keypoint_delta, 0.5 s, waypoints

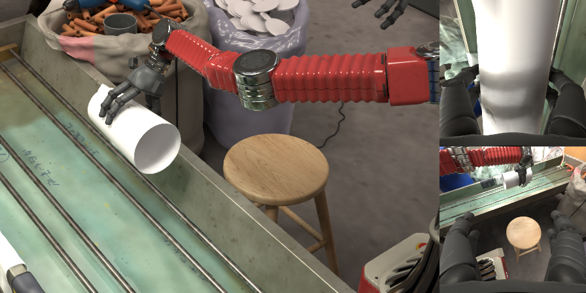R 370 807 1603, -80 51 -32, -30 11 95, 126, tips 18 -74 147, 18 74 147, -18 74 147, -18 -74 147. L -212 1042 1453, -48 82 -31, 67 57 47, 103, tips 18 61 147, 18 -58 147, -18 -60 147, -18 63 147. Camera 1716, 1 61 79, 100 -2 0

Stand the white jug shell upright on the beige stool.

R499482501501499500501500500 L500484500492491491511507506t500488501i500519501m500519502r500481502
